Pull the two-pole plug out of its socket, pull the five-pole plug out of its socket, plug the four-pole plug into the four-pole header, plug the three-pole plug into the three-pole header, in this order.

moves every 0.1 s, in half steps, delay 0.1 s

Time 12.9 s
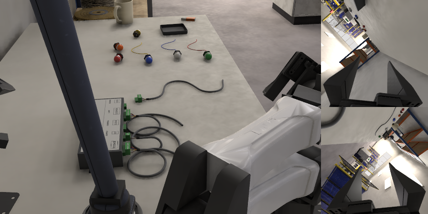C529 R561596426499522598419443512075 L409598439515527595420560495075

hold
R496496505500496496500
R489488511498488490500
R470484520494474484500
R450478531489456474500
R432474538489440465500
R419478542491428455500
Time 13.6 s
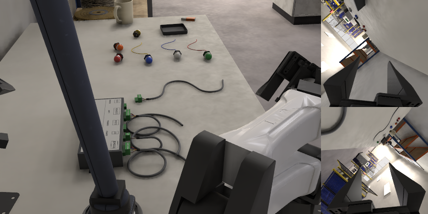C529 R554596428483528594417444502075 L409598439515527595420560495075

R414492535492424451500
R411508521493420449491
R409516509496418448500
R406520502497416446490
R403526494497414446500
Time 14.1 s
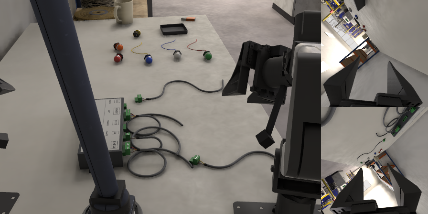C529 R534596432447544572416462462057 L409598439515527595420560495075

R402528491498412447491
R404528490501412446500
R404530490503412447490
R404532490507412447500
R404534490511412448500
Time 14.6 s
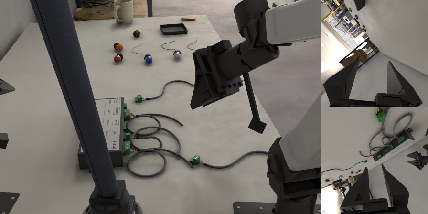C529 R515600431431561539438478424037 L409598439515527595420560495075

R407536489512412451500
R410536488514416452496
R422532489514424456500
R439528490514436462497
R462524493511452470500
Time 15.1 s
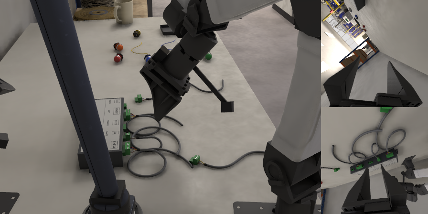C529 R493606429437577506483494402033 L409598439515527595420560495075

R479518498509466478500
R489514500507476483500
R493510501505482487500
R495506502
R495504502503490493497
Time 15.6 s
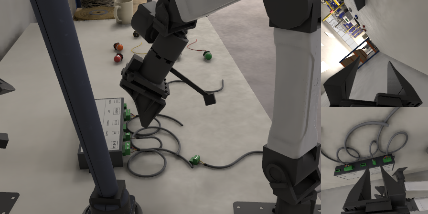C529 R487609428445584497504499400030 L409598439515527595420560495075

R497502501503492493497
hold
hold
hold
hold
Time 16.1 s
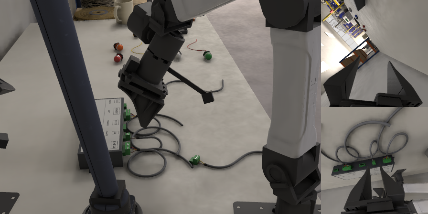C529 R487609428448585496507500400027 L409598439515527595420560495075

R494516500500500496500
R488530497500502496500
R477542497
R470548498501504498500
R468550499
R467546501503506499500
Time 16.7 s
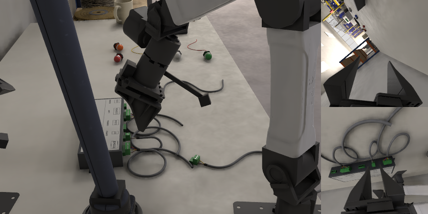C529 R484612427448585496508500400027 L409598439515527595420560495075

R470538505
R474530504
R481526503
R488524503
R491522501
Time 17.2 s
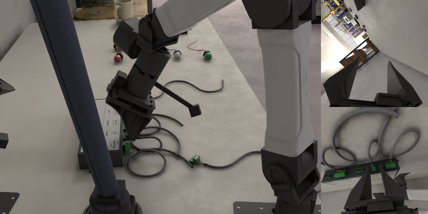C529 R479616427448585497507501400027 L409598439515527595420560495075

hold
hold
hold
hold
R499516497500502496473
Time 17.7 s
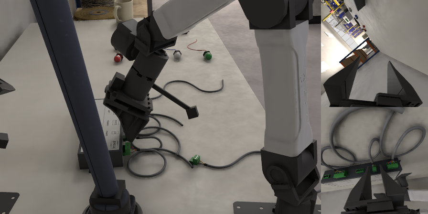C529 R478617427447585498506501400027 L409598439515527595420560495075

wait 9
R529508499499506487500
R556502502500512478500
R582504502498516469500
R601506497497518460500
R618510493495520455500
R629510494496522448500
R629510494
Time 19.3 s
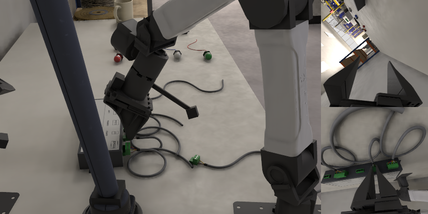C529 R480617428449586499505501400009 L409598439515527595420560495075

hold
hold
R560506486496508474500
hold
hold
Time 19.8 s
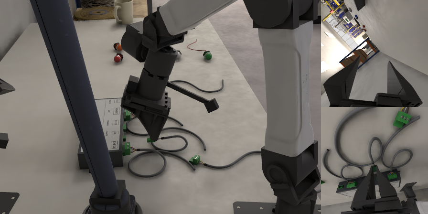C529 R493619428466594501497499400009 L409598439515527595420560495075

hold
hold
R510498498501502498500
R503498499501500507500
R493500501503496514500
R492504503504494521500
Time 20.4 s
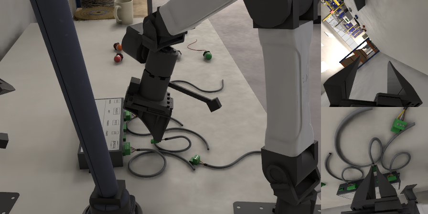C529 R495619427468595500496499400009 L409598439515527595420560495075

R491502507505492528500
R490502509506492531500
R488500508506490531500
R486500507506490531500
R486500507506490526500
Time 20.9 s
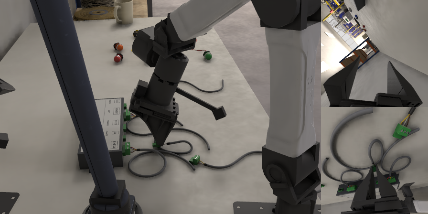C529 R495621427459591500498499400009 L409598439515527595420560495075

R488500508508492523500
R490498509507494518500
R492500508
R494500508506496511500
hold
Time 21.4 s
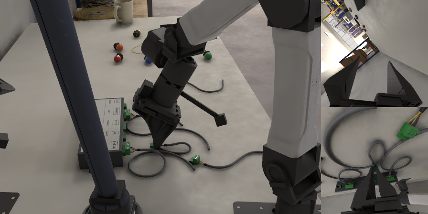C529 R494622427449586500501500400009 L409598439515527595420560495075

R501500507504498506515
hold
hold
R500498504
hold
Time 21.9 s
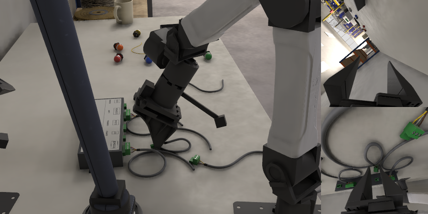C529 R494622427447585500502501400024 L409598439515527595420560495075

hold
hold
R496480500
R491460496
R489432491
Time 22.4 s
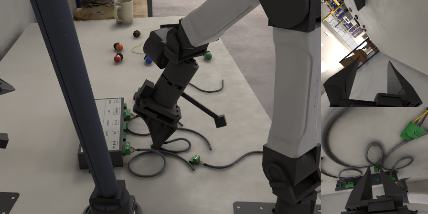C529 R493622428447585500502501400024 L409598439515527595420560495075

R482406486504500502519
R465408466
R453434441504498502500
R456480429498498495500
R469518435493502491500
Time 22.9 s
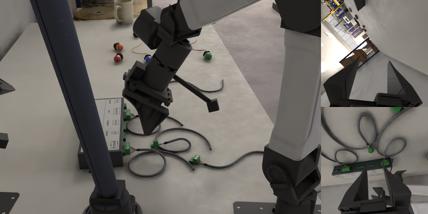C529 R487609423444583501506505400043 L409598439515527595420560495075

R480532459493506491500
R489536480
R492534492
R492528499
R494522500
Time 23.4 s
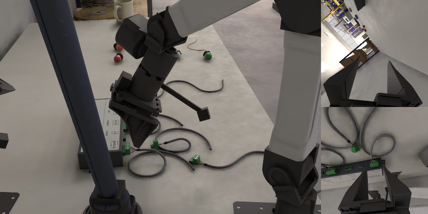C529 R483612416447585498506502400043 L409598439515527595420560495075

R494518500
hold
hold
hold
hold
hold
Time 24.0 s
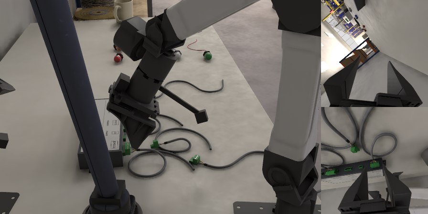C529 R482613416446584499505502400043 L409598439515527595420560495075

R495520496
R491528496
R486534496
R486536496
R487530499
R487524499
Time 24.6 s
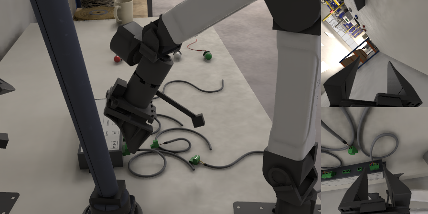C529 R480616416447585499505502400043 L409598439515527595420560495075

hold
R494516500
R496514498
hold
hold
R499514497499502497460
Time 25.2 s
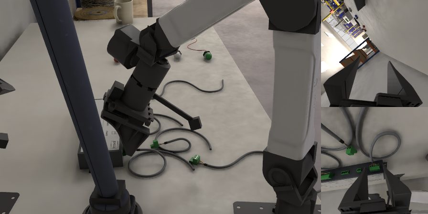C529 R479617416447585499505502400043 L409598439515527595420560495075

R501514498499502497460
R501514498499502497472
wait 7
R528510501499506487500
R556506502499508478500
R579508499496504468500
R600512494494496458500
R616514493491488450500
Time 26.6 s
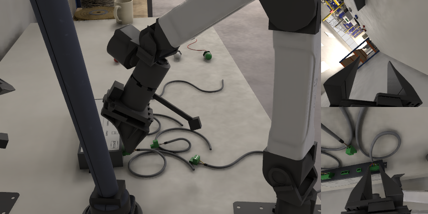C529 R479617416447585499505502400024 L409598439515527595420560495075

R628514491488486447500
R630516490490508446500
R630516490496534448500
R628518489499560450500
R628518489501572451500
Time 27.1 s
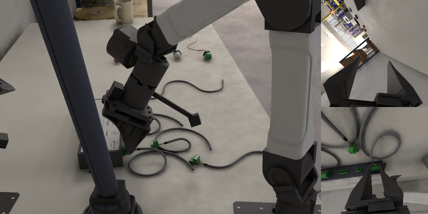C529 R480617417449586495511501401024 L409598439515527595420560495075

R628518491499552450500
R628518491496520448500
R627516493491488449500
R625516492489472448500
R625516492489490448500
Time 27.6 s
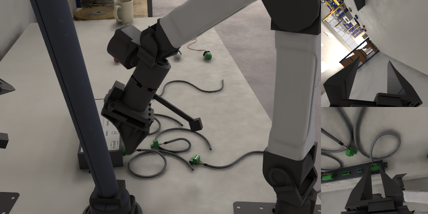C529 R481617416449586499504502400024 L409598439515527595420560495075

R626518490494516448500
R625518488496530448500
hold
R626518490
hold
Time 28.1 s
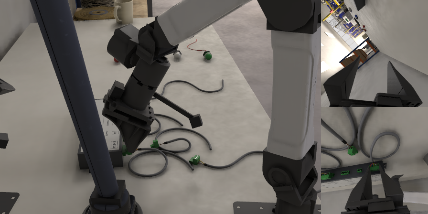C529 R481617416450586497506501400024 L409598439515527595420560495075

R626518490498528449500
R628520489500544448500
R633520489502558449500
R635520490500542448500
R630520490494512448500
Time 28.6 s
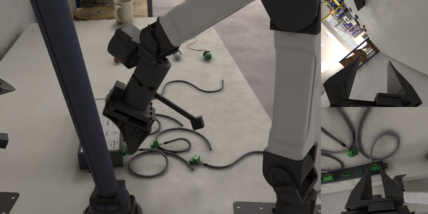C529 R484617416453588503496502400024 L409598439515527595420560495075

R580512490488476467500
R539502495485456483500
R518498499491472490500
R507498499500498496500
R506500496503512497500
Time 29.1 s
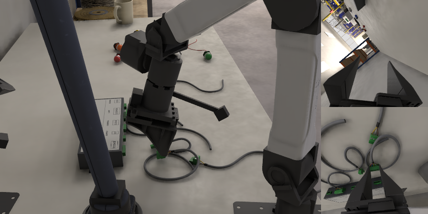C529 R497619416470595497502498400024 L409598439515527595420560495075

hold
hold
hold
hold
R496498498503500508500
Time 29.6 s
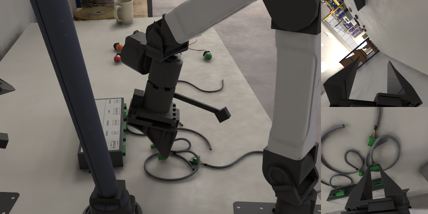C529 R498620415472596499496498400024 L409598439515527595420560495075

R494500498503494512500
R493502497503492519500
R489504495505490524500
R485502494505490528500
R483502495507492529500
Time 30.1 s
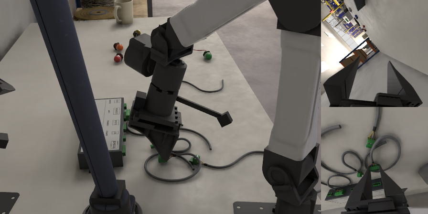C529 R498621414466594499499499400024 L409598439515527595420560495075

R468504493505492530500
R452506491503492529500
R438504493501492529500
R430502496501492529500
R434500498498492525500
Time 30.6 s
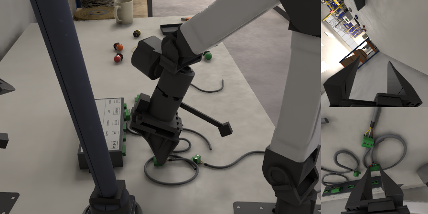C529 R494622413455589500502501400024 L409598439515527595420560495075

R446500499499494519500
R460500498498496514500
R467496497
R469496496498498510500
R476498496498498510515
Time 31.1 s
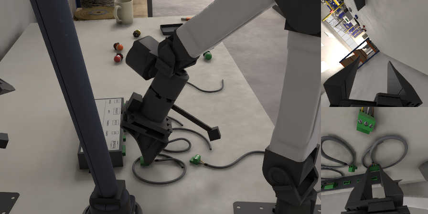C529 R488622413448586499504502400024 L409598439515527595420560495075

R479500498497498507500
hold
hold
hold
hold
hold
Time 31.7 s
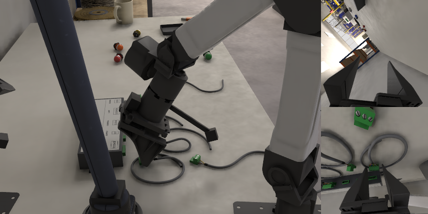C529 R487622413447585499505502400039 L409598439515527595420560495075

R492480503498500504500
R497460507500500504500
R497430512
R496406520500498504500
R497408553498496504500
R500428587497492501500
R507464616494490498500
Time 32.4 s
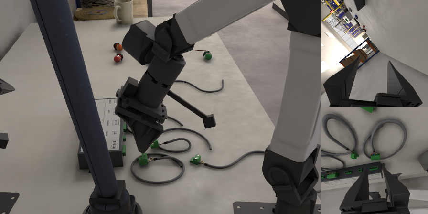C529 R485612417445584500504503400039 L409598439515527595420560495075

R510500630492486492500
R509520632491484492500
R506520635492482494500
R501514642492480499500
R502512644493480501500
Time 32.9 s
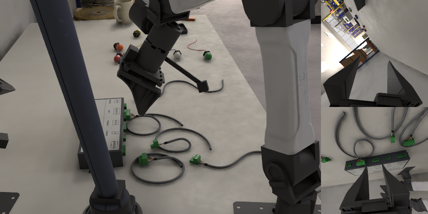C529 R485608443446584500505503400039 L409598439515527595420560495075

R503514642493482501500
R503520632491482501500
R505530613490482498500
R505540591
R506558552484486496500
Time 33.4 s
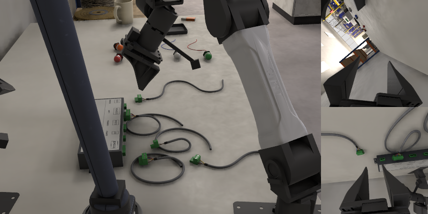C529 R483608478444583499512507401039 L409598439515527595420560495075

R508574517
R510576487
R504558480
R498536488
R497528492
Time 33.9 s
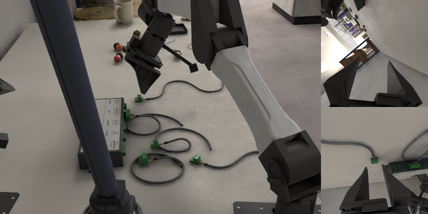C529 R483617484447584493516502401039 L409598439515527595420560495075

R496530494
hold
R494522500497496503500
hold
hold
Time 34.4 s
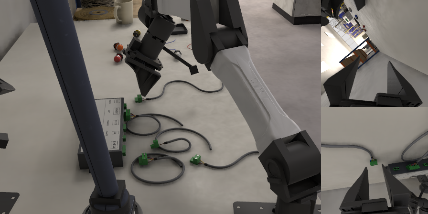C529 R483618483447584492517501401039 L409598439515527595420560495075

hold
hold
R496516500
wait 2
R491504501502498501500
R487496501506500500496
R486498503508500501500
R488502503
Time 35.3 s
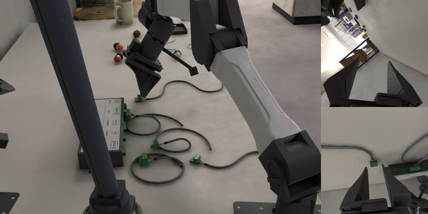C529 R483620483447584491517501402035 L409598439515527595420560495075

R488494503511500500500
R487482510
R487478510
R490480509
hold
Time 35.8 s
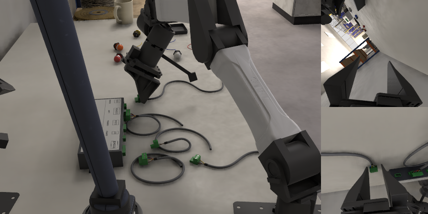C529 R482623483448585491518501402035 L409598439515527595420560495075

R492480508508502501500
hold
hold
hold
hold
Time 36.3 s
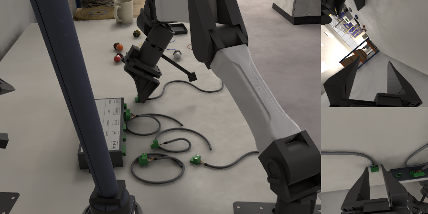C529 R482623483447585493517502402035 L409598439515527595420560495075

hold
R495480502506502500465
hold
hold
hold
hold
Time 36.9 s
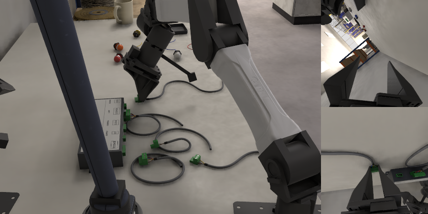C529 R482623483447584493517503401019 L409598439515527595420560495075

hold
R496470500
R498454499
R500430496
R499400491
R500386474506502502500
R505398441506506502500
R514426400502508501500
R519452373502510501500
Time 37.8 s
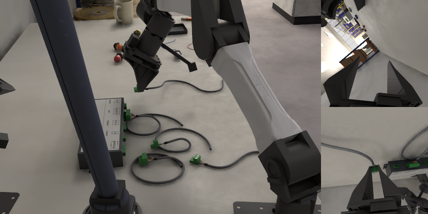C529 R482613482446584495516504401019 L409598439515527595420560495075

R514474375506512502500
R507490386508514506500
R505496396510516507500
R504494402512516507500
R496500418512516507500
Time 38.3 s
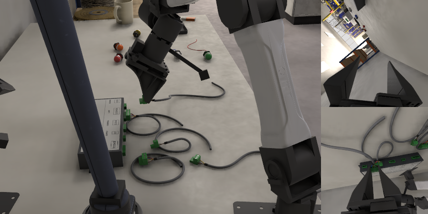C529 R488610452448585492512498401019 L409598439515527595420560495075

R479518437511514505500
R466538462510512502500
R461556484507510499500
R463550500
R463530517508508501500
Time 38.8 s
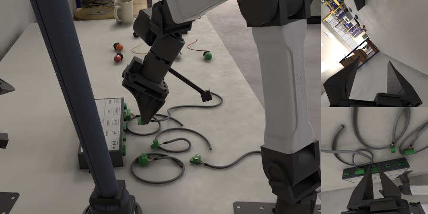C529 R486615438447585495508500400019 L409598439515527595420560495075

R467518521
R473510517506504502500
R479506513
R483502510
hold
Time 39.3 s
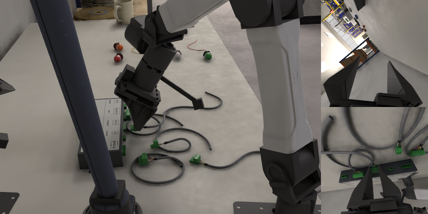C529 R482618439446584498506502400019 L409598439515527595420560495075

R486504507
hold
hold
R491504507
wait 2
R487502501500502500500
R484500497499502502500
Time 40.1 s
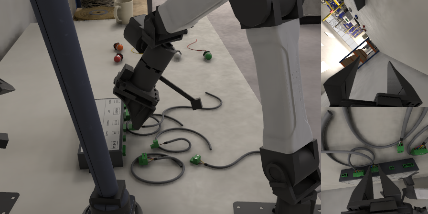C529 R481618440446584499506503400019 L409598439515527595420560495075

R480498496
R479498498501502503500
R480498500
R481498503
R481496505502502505500
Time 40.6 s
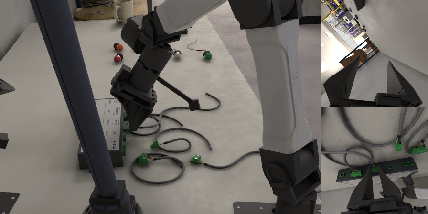C529 R480618439445584499506502400019 L409598439515527595420560495075

R476494505503500508500
R469492506504498510500
R463488506505496513500
R462488508
hold
hold
R471490518506496511500
R478492527509498508500
R477488538513498510500
R473484547519500512500
R470482550
R466482544
R464482535515496515500
R459482524511494515500
R459482520508492517500
R458482517
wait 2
R452476521511492520500
R439468522513492525500
R411458521516486535500
R377448513517478548500
R340436493513466562500
R303420473510454578500
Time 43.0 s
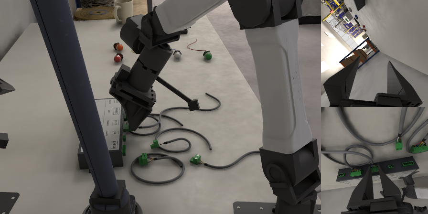C529 R478618439444583500505503400019 L409598439515527595420560495075

R269398455510442593500
R244376442512432605500
R243372439513430608500
R250372440
hold
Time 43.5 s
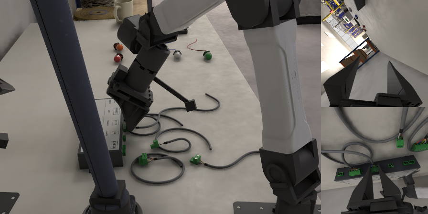C529 R476617439443582499506503400019 L409598439515527595420560495075

hold
R297398456511444587500
R341422470508458569500
R385446480506472548500
R430470490501484529500
R492494494497498503500
R546514498493510480500
R556518500493512475500
R550516499494512478500
R524506499497506488500
R497498497498502499500
R491496496499500502500
R491496496
R494496500
hold
R496496500498502499516
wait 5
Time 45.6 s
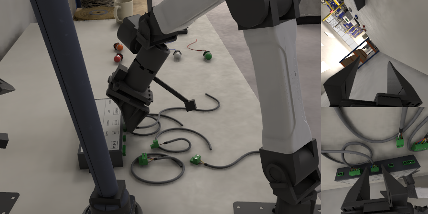C529 R477618439444583499505502400035 L409598439515527595420560495075

R497478501500502500500
R499458502502504501500
R509434495503508499500
R521418485503514499500
R555430462503528497500
R588454442500542494500
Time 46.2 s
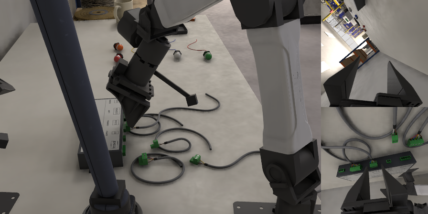C529 R479612438445583500502502400035 L409598439515527595420560495075

R621486414497554488500
R640514399488562482500
R641518403491566481500
R633512411494568484500
R620512422495562485500
